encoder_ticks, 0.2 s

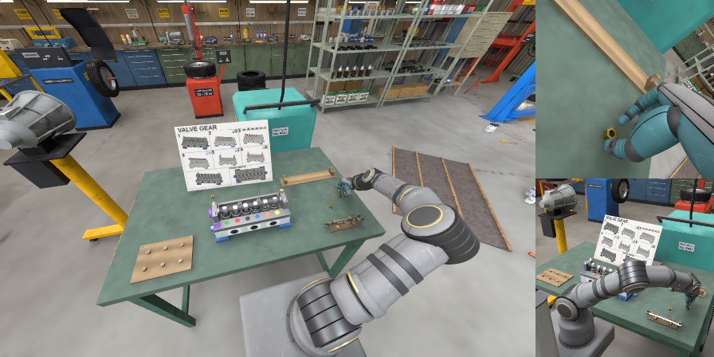R joints 85 51 51 90 -20 27 -36, 467 -331 25, 0 1 -100, 100 -6 0, 13, tips 13 22 105, 13 58 105, 6 36 62. Torso joints 536. Base. Camera 19 137 652, 70 -18 -70, -24 -97 0
3010,2630,2629,3073,1824,2360,1637,13,13,22,105,13,58,105,6,36,62,536,0,0,2048

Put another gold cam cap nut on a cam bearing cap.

3005,2644,2619,3074,1819,2345,1633,4,13,28,105,13,52,105,5,36,62,536,0,0,2048
